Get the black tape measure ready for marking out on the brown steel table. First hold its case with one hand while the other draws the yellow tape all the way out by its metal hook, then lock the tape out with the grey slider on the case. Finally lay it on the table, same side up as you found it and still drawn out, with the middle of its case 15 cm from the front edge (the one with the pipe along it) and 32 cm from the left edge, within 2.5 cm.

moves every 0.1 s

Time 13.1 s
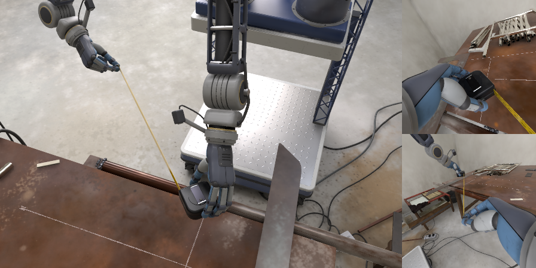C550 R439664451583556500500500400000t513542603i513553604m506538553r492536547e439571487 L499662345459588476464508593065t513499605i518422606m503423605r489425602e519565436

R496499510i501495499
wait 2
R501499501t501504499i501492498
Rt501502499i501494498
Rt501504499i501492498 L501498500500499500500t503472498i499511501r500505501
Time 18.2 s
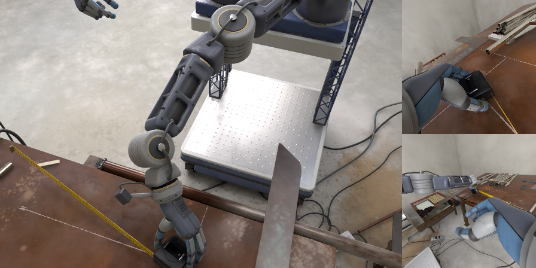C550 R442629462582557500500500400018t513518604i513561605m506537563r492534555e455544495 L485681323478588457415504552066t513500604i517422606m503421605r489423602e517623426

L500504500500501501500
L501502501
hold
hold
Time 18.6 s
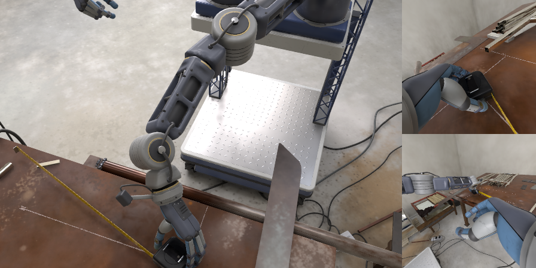C550 R442629462583556500500500400018t513518604i513561605m506537563r492534555e454545495 L485683323478588457415504553066t513500604i518422606m503421605r490423602e518624425

L501498501
hold
hold
hold
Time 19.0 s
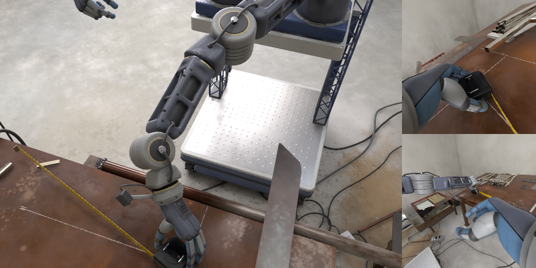C550 R442629462583556500500500400018t513518604i513561605m506537563r492534555e454545495 L486682323478588458415504553066t512500604i518422606m503421605r490423602e517624426

L501498501
hold
hold
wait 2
L501499500500500500500t500490500i499503500m500504500r501502500
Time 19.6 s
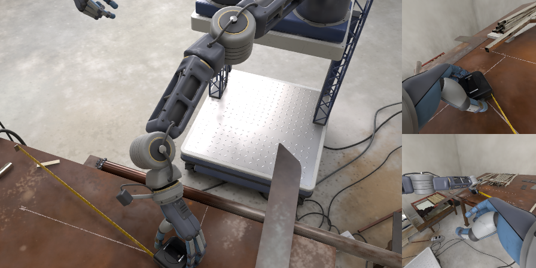C550 R442629462583556500500500400018t513518604i513561605m506537563r492534555e454545495 L486682323478588458415504553066t512500604i518422606m503421605r489423602e517624426

Lt500499500i500501500m500501500r500501500
L501499501t500502500i500498500m500498500r500498500
Lt500504500i500498501m500496500r500496500
Lt501508499i500495500m500491500r500489500
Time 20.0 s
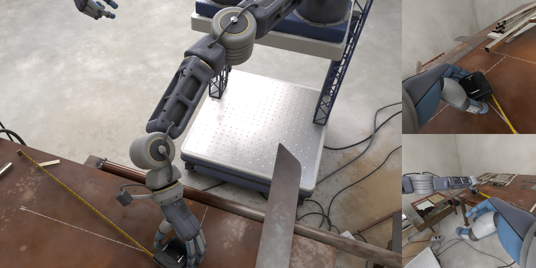C550 R442629462583556500500500400018t513518604i513561605m506537563r492534555e454545495 L486682323478588458415504553071t512503604i518419606m503419605r489421602e517624426

Lt501510498i500492498m500490500r500492500
Lt500506499i500493498m500494500r500494500
Lr500496500
Lr500497500
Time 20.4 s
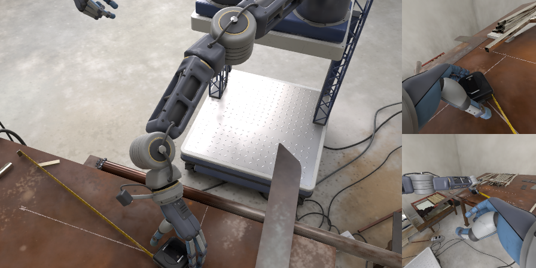C550 R442629462583556500500500400018t513518604i513561605m506537563r492534555e454545495 L486682323478588458415504553081t512511603i518411604m503410605r489410602e517624426

hold
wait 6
L502495502
L503488506
L506480510
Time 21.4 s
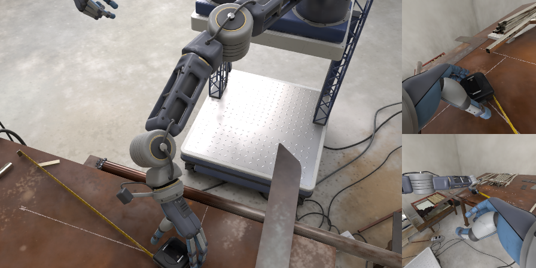C550 R442629462583556500500500400018t513518604i513561605m506537563r492534555e454545495 L486680324478588458415504553081t512511603i518411604m503410605r489410602e514622429

L510473513
L515469514500502500500
L518468513500505500500
L522468512500509500500
